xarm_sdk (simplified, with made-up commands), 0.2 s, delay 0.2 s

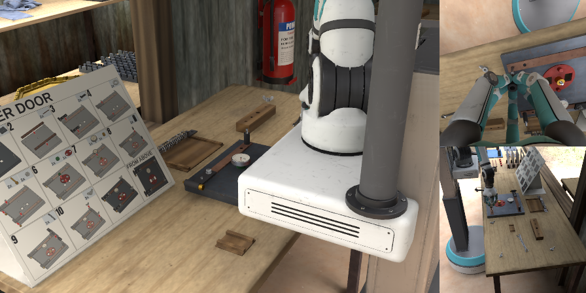R 240 -363 117, 0 0 -100, 92 38 0, 13, tips 0 -14 147, 13 -4 147, 8 12 147, -8 12 147, -14 -5 147. Base. Camera -206 846 704, 48 -76 -44, -85 -52 -3
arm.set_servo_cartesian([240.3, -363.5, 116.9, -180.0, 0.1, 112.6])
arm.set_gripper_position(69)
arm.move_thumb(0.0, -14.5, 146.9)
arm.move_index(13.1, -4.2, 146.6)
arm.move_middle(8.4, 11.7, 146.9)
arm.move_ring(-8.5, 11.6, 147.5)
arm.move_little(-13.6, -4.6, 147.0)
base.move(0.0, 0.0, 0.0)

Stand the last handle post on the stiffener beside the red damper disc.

arm.set_servo_cartesian([241.4, -365.2, 114.5, -180.0, 0.1, 113.0])
arm.set_gripper_position(0)
arm.move_thumb(0.0, -6.9, 143.2)
arm.move_index(4.9, -1.5, 141.9)
arm.move_middle(2.8, 3.7, 141.8)
arm.move_ring(-3.0, 1.0, 141.5)
arm.move_little(-3.2, -0.8, 141.3)
